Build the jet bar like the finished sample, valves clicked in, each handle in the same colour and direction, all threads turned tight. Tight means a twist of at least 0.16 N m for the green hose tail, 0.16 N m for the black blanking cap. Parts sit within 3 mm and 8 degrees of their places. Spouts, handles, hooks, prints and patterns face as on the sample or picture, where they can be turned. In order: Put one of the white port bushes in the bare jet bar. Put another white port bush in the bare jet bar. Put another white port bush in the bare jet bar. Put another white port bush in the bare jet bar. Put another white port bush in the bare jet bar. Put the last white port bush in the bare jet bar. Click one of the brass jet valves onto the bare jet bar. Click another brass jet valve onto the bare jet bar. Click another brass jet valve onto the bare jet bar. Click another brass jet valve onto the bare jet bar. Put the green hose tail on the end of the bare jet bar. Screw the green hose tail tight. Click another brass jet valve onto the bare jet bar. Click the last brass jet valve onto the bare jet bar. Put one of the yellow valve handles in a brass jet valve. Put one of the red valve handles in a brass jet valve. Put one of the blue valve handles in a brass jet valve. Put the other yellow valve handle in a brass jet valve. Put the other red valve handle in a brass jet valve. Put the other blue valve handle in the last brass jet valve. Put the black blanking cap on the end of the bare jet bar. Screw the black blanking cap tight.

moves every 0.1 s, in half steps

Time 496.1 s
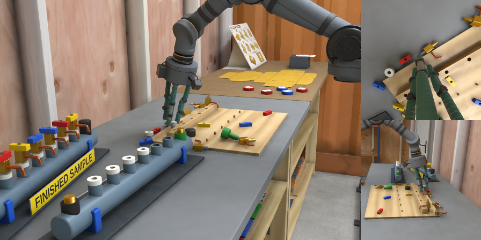C517 R488593575479596519521486597032e550495536

R498426473
R495420451500502500500
R495434422
R493456404
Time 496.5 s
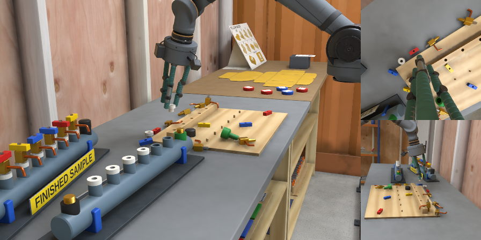C517 R487577564478596519522486597032e553485527

R493472395501502497500
R491480392
R491486390
R491488390498502501500e501484443
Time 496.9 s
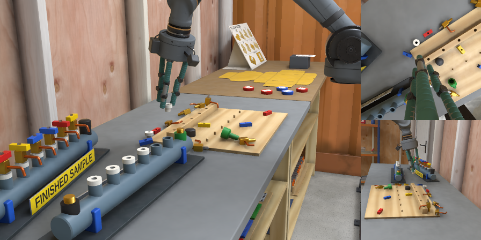C517 R486572541479596520523485596032e553478512

R491490392e502488445
R493490391e499488442
R493490389499502498500e494490439
R493492389
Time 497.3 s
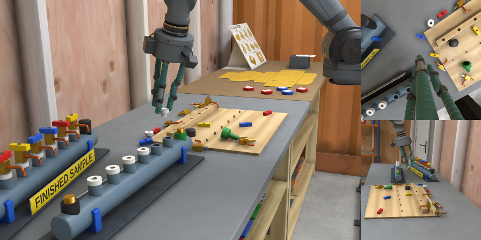C517 R484570517479596520524485596032e553475499

R491498390
R491504392
R491512392500502500500
R491520398
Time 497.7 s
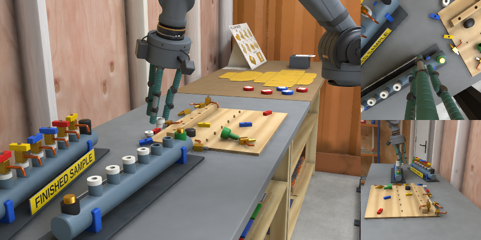C517 R482570492480596520525485596032e551475485

R492520421
R497516449
R499508475
R500504492
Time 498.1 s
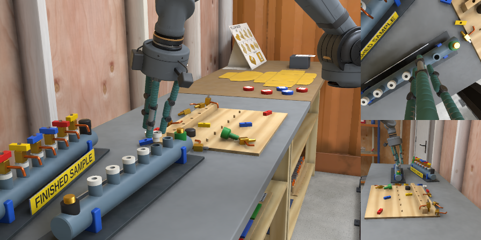C517 R481574480480596521526485595032e548477478

hold
R500500500
hold
hold
R501508502501500502500
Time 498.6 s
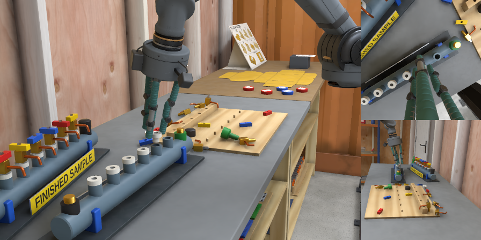C517 R481574479480596520525485596032e548477478

R499516503503500501500
R500518500503500501500
R499514498
hold
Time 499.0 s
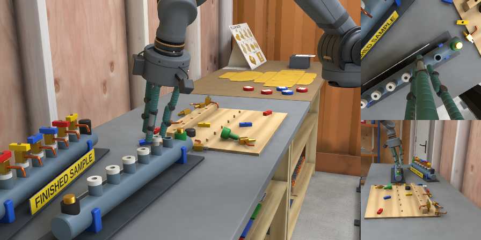C517 R481576480478595522526484595031e547478477

R500510500
hold
hold
R501498502
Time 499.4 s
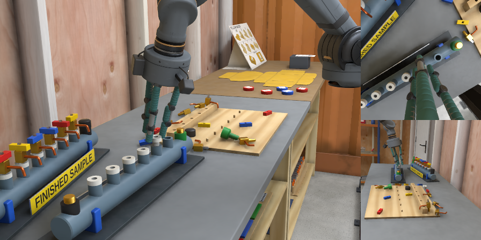C517 R481576480478595521526484595031e547478477

R500490500
R500488500
R500492500
hold
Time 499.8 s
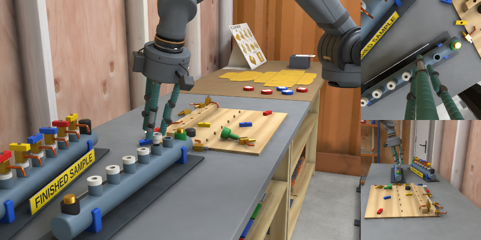C517 R481575480479595521526484595031e548477477

hold
R500500500
hold
hold
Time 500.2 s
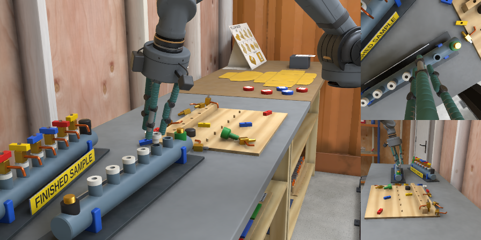C517 R481574480479595521526484595031e548477477

hold
R499504498497500499500
R499508498495500497500
R500514500495500497500
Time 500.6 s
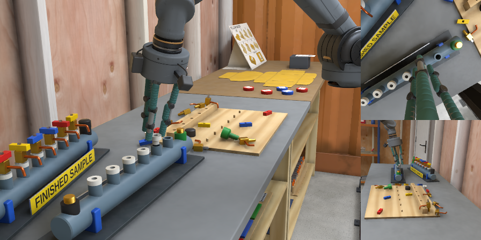C517 R481576479480596519525486596031e547478478

R500518500
R500512500
hold
hold
R500514500
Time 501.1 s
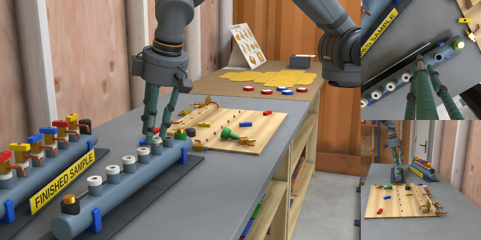C517 R481577479480596519525487596031e547478478

R500520500
R500524500
R500528500
R500528500
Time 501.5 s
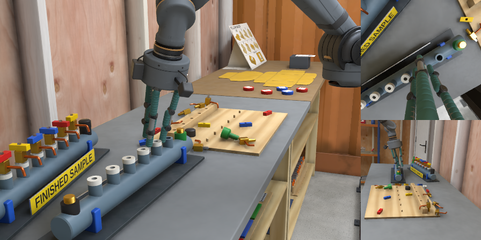C517 R481579479479596518525487596031e546479478

R500528500
R500530500
hold
hold
R500520500
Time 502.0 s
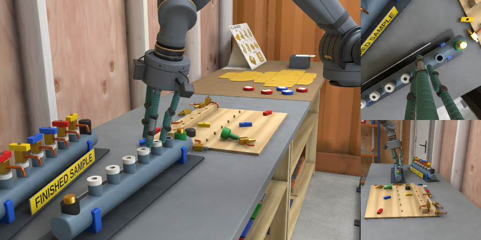C517 R481579479478596518525488596031e546479478

R500512500
R500506500
R500500500
R500498500
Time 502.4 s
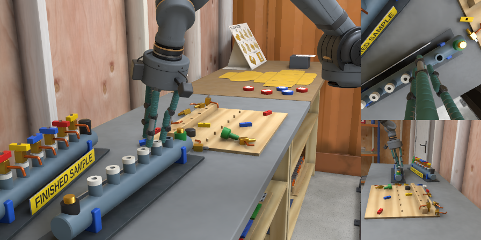C517 R481579479480596518525487596031e546479478

hold
hold
R500498500500500500512
hold
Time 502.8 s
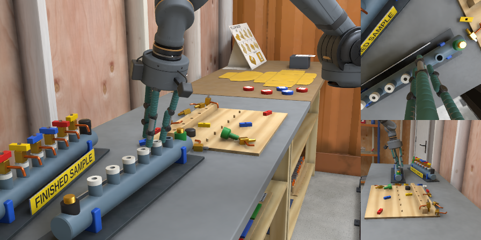C517 R481579479480596519525487596033e546479478

hold
hold
hold
hold
R502480508500502500500
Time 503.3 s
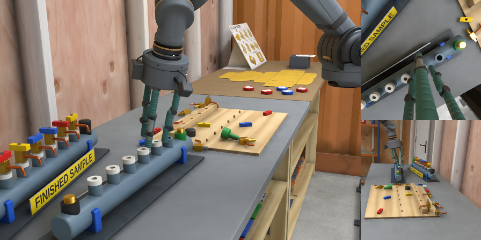C517 R481579480480596519525487596043e546479478

R503460522500504500507
R497458558500508500500
R491468591500510500500
R487482607499510498500
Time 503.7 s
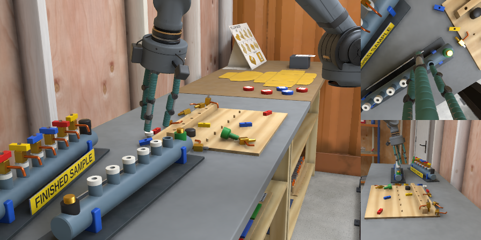C517 R481571491481596520530487594050e548477485

R488496610499510498500
R488510609500510500500
R488518609503510501500
R487524607503510501500
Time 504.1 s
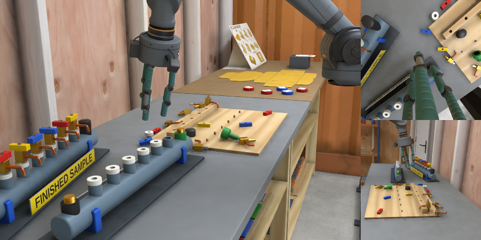C517 R478572515483596521537487592050e545480497

R487530605501510502500
R487532605501512502500
R487534607503510501500
R488538602503510501500
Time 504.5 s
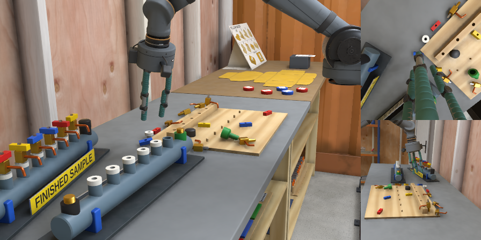C517 R475579539485596522545486588050e540489510

R487542594501510502500
R490540570501508502500
R495534544
R497518516503502501500
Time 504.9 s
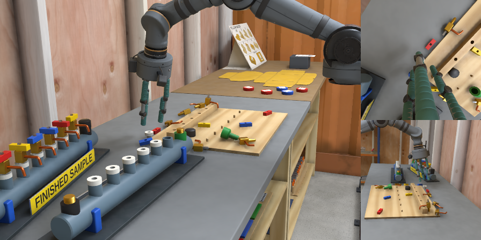C517 R473588555486596523550486586050e537499519

R497506503
hold
hold
R500500500
hold
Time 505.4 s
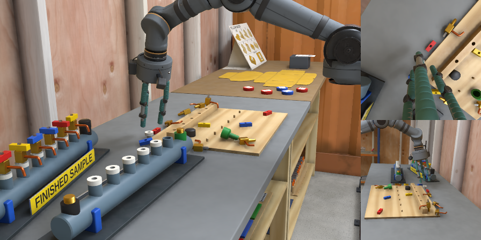C517 R473589555486596524550486585050e536500519

R500502500
R495516506
R490532514
R490540514500498500500
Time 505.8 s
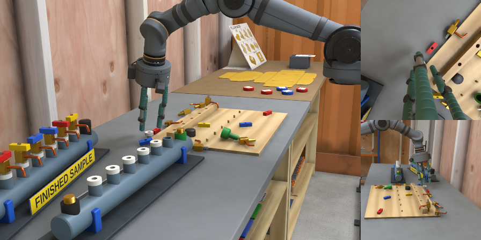C517 R471593557486596524550486585050e535503520

R493534511
R497518505
hold
R500500500
R500500500500500500460
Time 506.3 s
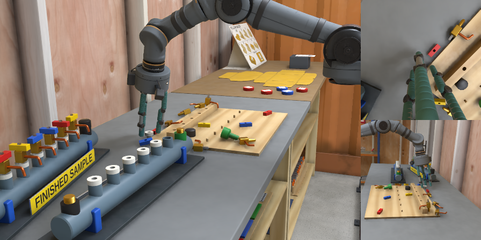C517 R471597558486596524549486586050e534507521

R500500500500500500460
R500500500500500500460
R500500500500500500460
R500500500500500500463
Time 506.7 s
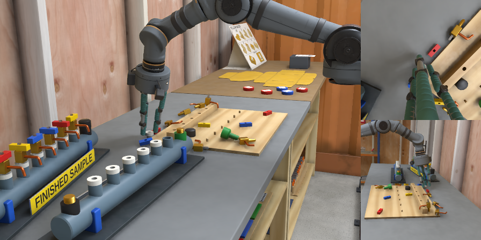C517 R471597558486596524549486586033e534507521

hold
hold
hold
hold
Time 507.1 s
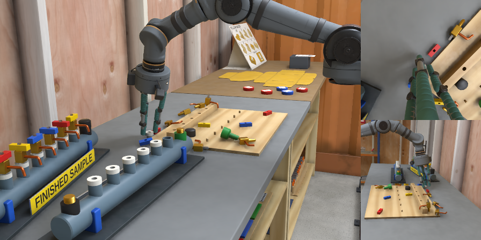C517 R471597558486596524549486586031e534507521

hold
R501480497
R501458491
R510444465500502500500
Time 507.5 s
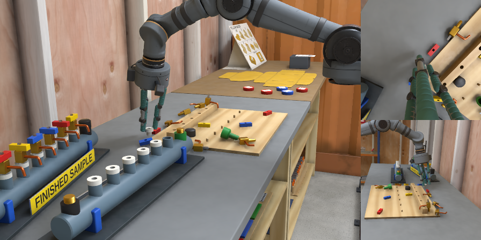C517 R471592557486596524550486586031e535504521

R518442436
R521444418
R523452413501502497500
R525462411
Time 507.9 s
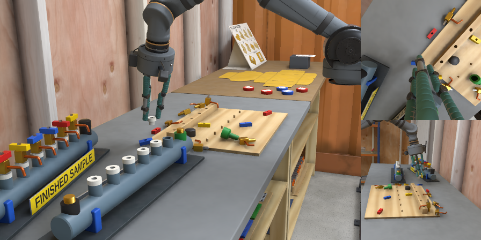C517 R475580541485596525551486585031e540489510

R525470406499502498500
R527476404
R526482402499502498500
R526486402
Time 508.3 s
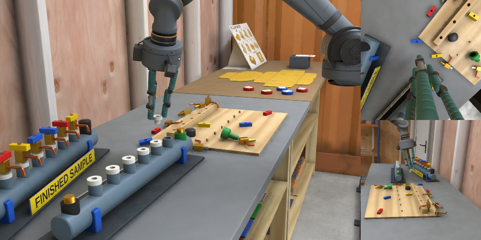C517 R481574520485596525552486584031e545480498

R526488402499502498500
R527490404499504498500
R526494408
R518502430
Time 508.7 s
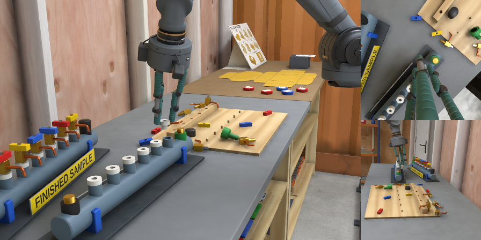C517 R487572499486596526553485583031e550475486

R511508455
R506508479
R502504493
R499500498
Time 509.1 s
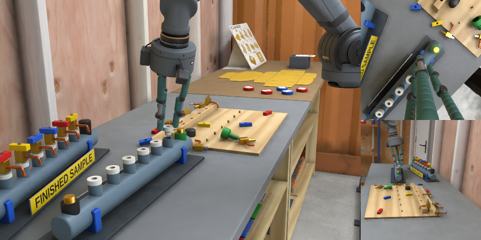C517 R488574493487596525553485583031e550475482

hold
hold
hold
R500504500503500501500
R498508501
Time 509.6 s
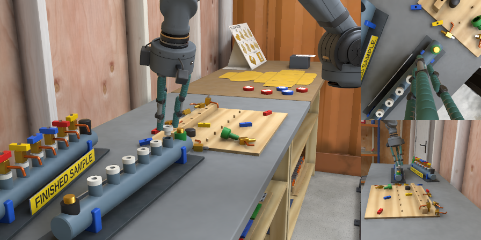C517 R488574493486596526553485583031e550475482

R497510499503500501500
R500512500
R500512500
R501510502
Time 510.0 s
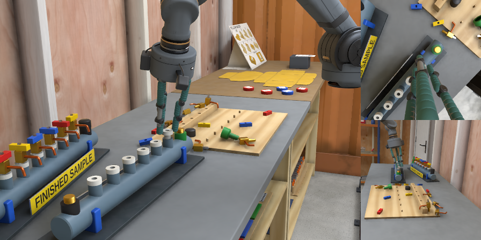C517 R488576493486595527553484583031e549476481

R501508502
hold
hold
R501512502
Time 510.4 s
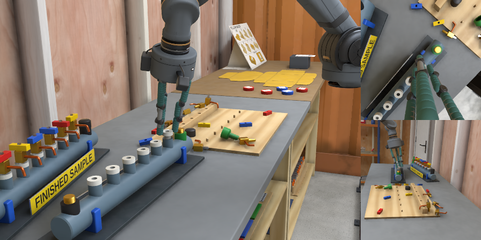C517 R488576493486595527553485583031e549476481

R501520502
R501524502
R501526502
R501528502
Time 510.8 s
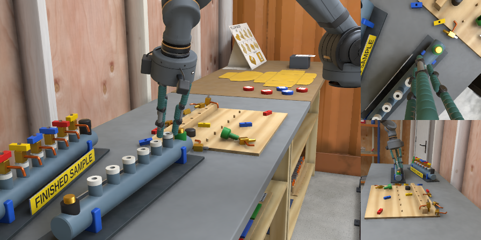C517 R488579493485595527553485583030e548477481

R501528502
hold
R501526502
hold
hold
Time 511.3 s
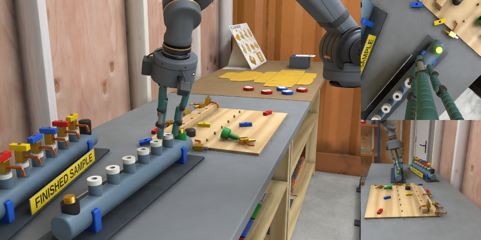C517 R488579493484595527553485583030e548477481

R500518500
R500510500
R500504500
R500498500
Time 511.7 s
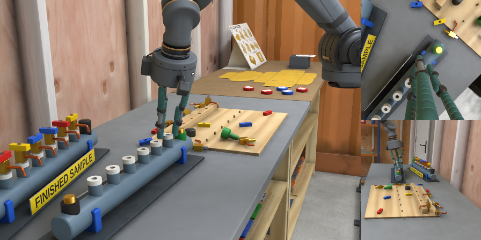C517 R488579493485595527553485583030e548477481

hold
hold
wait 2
R500496500500500500513
hold
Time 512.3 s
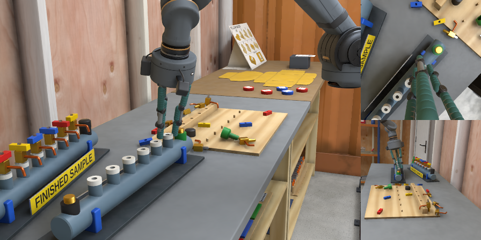C517 R488579493486595527553484583030e548477481

hold
hold
R500502500
hold
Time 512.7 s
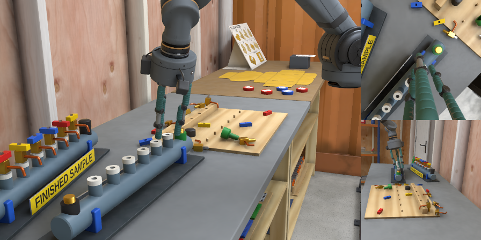C517 R488578493486595527553484583043e548477481

hold
hold
R506482505500498500500
R510464513500496500491
R519460547503492501500e537478537
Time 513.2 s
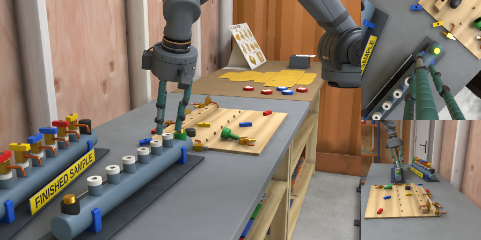C517 R489575494485595527552484584041e551474482

R525468580503488501500
R527476600501488502500
R529484600503488501500
R528490598503488501500
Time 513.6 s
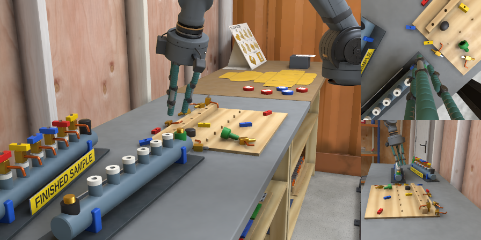C517 R495569514481594527544484588034e560470495

R528496598503488501500
R530502602503490503500
R527506600505490503500
R528508598504488501500
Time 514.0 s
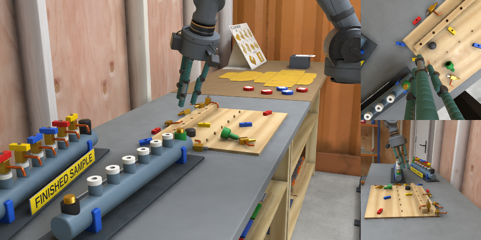C517 R501569536477593527536482591034e567468507

R528510598503488501500
R529510600503488503500
R529510600505488503500
R528510598505490503500
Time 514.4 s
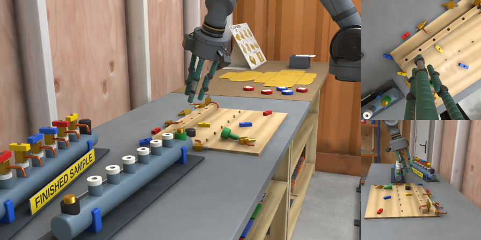C517 R507571558473592527528480594034e572469520

R527508599505490503500
R527508600505488503500
R529510600505488503500
R529510600505488503500
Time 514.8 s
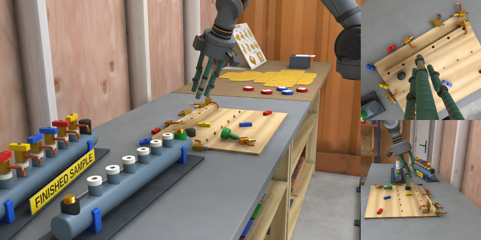C517 R513574580469591528520478595034e577473533

R527510600505488503500
R527508600505488503500
R529508600505488503500
R528510598505488503500
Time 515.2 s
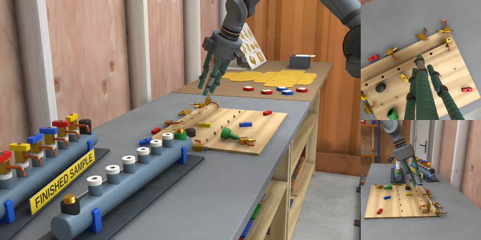C517 R519576602466590528512475596034e583479548

R528512598505488503500
R528512598508488504500
R527512594508490504500
R520512571505492503500
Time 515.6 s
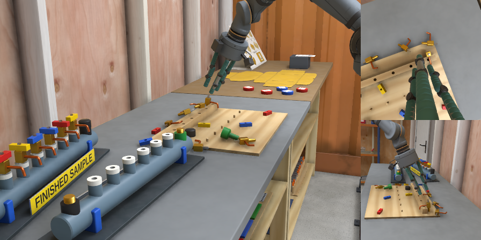C517 R525578623462588528504472596034e588489561

R512510546503494501500
R505506524
R502502508503500501500
hold
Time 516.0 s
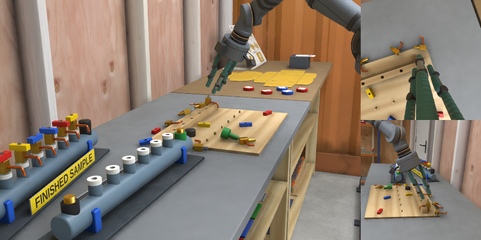C517 R527580630460588528501471596034e589493566

hold
hold
hold
R489512504502496506500
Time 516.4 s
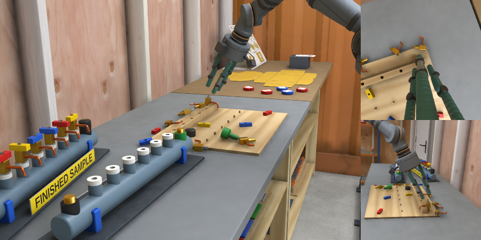C517 R527580630459587528501470595034e589493566

R479526507503494510500
R478534511502496508500
R478534511502496506500
R482530510
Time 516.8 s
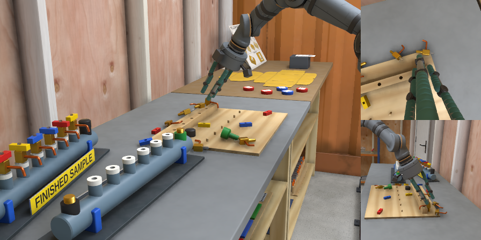C517 R522587632454584528499469595034e589499569

R487524510
R492514507
hold
R499500498
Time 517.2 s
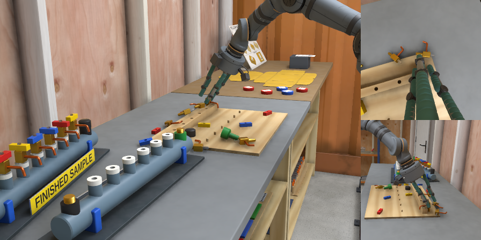C517 R521590633454584528500468595034e587503570

R499500498500500500466
hold
hold
hold
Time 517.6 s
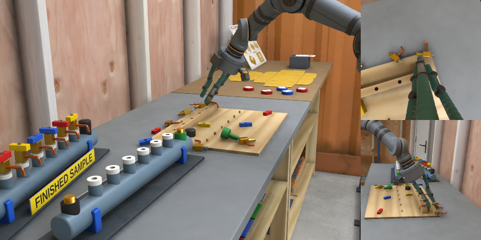C517 R520590633454584528500469595022e587503570

hold
hold
hold
hold
